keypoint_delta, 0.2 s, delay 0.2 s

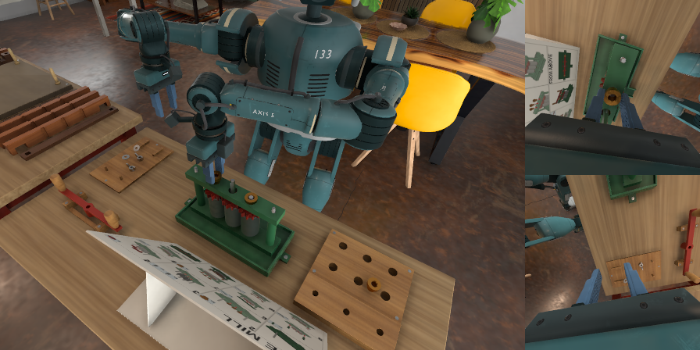R -245 448 682, 0 100 -1, -52 -1 -85, 41. L -90 484 471, -1 100 0, 48 1 88, 28. Base. Camera 1475, 3 72 70, 100 -5 0

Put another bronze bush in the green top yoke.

L500507500488499475513500525 B500500500
